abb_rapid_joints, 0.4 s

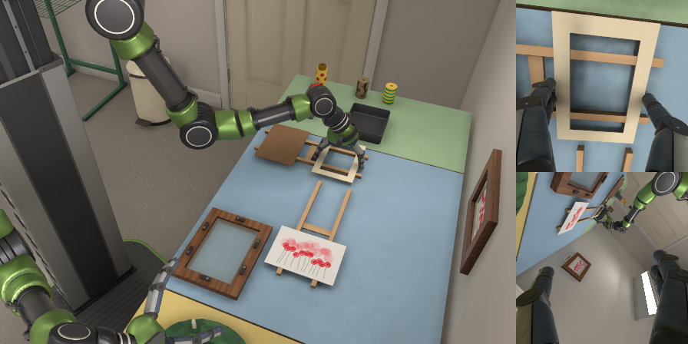R joints 3 11 98 53 -78 -121, 559 -20 951, -8 99 -11, -77 0 64, 126, tips 0 -79 143, 12 78 144, -12 78 144. L joints 52 16 87 14 -65 143, 436 662 780, -6 16 -98, 94 35 0, 123, tips 0 68 146, 12 -72 147, -12 -72 147. Torso joints 565. Base. Camera 957 -265 1722, -49 52 -69, 73 68 0
T_ROB_R: MoveAbsJ [2.7,10.6,98.4,52.6,-77.8,-120.6], vmax, fine, tool0;
T_ROB_R: g_MoveTo 126.1;
T_ROB_R: Set_thumb [0.0,-79.4,143.3];
T_ROB_R: Set_index [11.5,77.9,144.3];
T_ROB_R: Set_middle [-11.5,77.9,144.3];
T_ROB_L: MoveAbsJ [51.7,16.5,87.1,14.3,-64.8,143.4], vmax, fine, tool0;
T_ROB_L: g_MoveTo 122.6;
T_ROB_L: Set_thumb [0.0,67.6,145.7];
T_ROB_L: Set_index [11.5,-71.9,147.3];
T_ROB_L: Set_middle [-11.5,-72.3,147.0];
Set_torso [564.6];
Set_base [0.0,0.0,0.0];

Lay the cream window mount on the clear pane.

T_ROB_R: Set_index [11.5,77.7,144.9];
T_ROB_R: Set_middle [-11.5,77.7,144.9];
T_ROB_L: MoveAbsJ [50.1,17.0,93.5,13.1,-71.3,138.8], vmax, fine, tool0;
T_ROB_L: g_MoveTo 107.6;
T_ROB_L: Set_thumb [0.0,56.7,148.0];
T_ROB_L: Set_index [11.5,-62.8,150.3];
T_ROB_L: Set_middle [-11.5,-63.0,149.9];
